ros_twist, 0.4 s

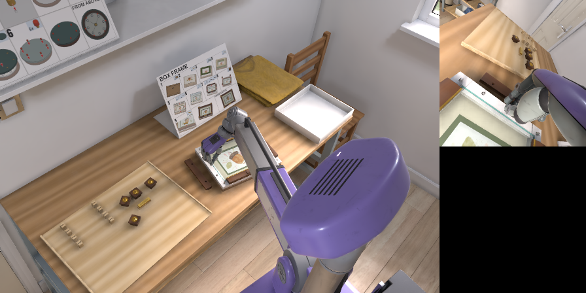R 715 -166 65, 1 2 -100, 11 99 2, 0, tips 15 42 122, 24 53 120, 6 52 123, -9 32 78, -18 32 70. Base. Camera -173 553 1390, 52 -44 -73, -60 -80 6

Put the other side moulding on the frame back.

twist: {linear: {x: 0.058, y: 0.040, z: 0.055}, angular: {x: -0.01, y: -0.12, z: 0.04}}
gripper: {position: 0.038}
thumb: {thumb_x: 0.000, thumb_y: -0.054, thumb_z: 0.001}
index: {index_x: 0.000, index_y: 0.055, index_z: 0.004}
middle: {middle_x: 0.000, middle_y: 0.054, middle_z: 0.002}
ring: {ring_x: 0.000, ring_y: 0.000, ring_z: 0.000}
little: {little_x: 0.000, little_y: 0.000, little_z: 0.000}
cmd_vel: {linear: {x: 0.000, y: 0.000}, angular: {z: 0.000}}
